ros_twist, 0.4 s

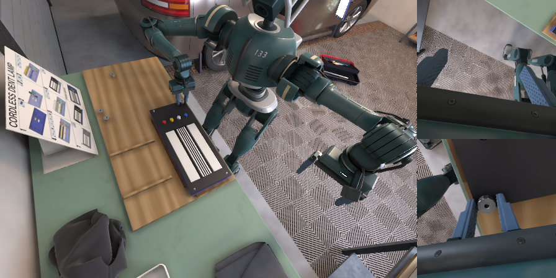R 303 -165 881, 0 0 -100, 96 -27 0, 30. L 352 479 1101, 0 0 -100, 0 -100 0, 110. Base. Camera 748 365 1564, -47 -34 -82, -71 69 12

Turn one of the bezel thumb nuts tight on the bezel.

right_twist: {linear: {x: 0.001, y: 0.000, z: 0.001}, angular: {x: -0.01, y: 0.00, z: 2.12}}
right_gripper: {position: 0.030}
left_twist: {linear: {x: 0.000, y: 0.000, z: 0.000}, angular: {x: 0.00, y: 0.00, z: 0.00}}
left_gripper: {position: 0.110}
cmd_vel: {linear: {x: 0.000, y: 0.000}, angular: {z: 0.000}}
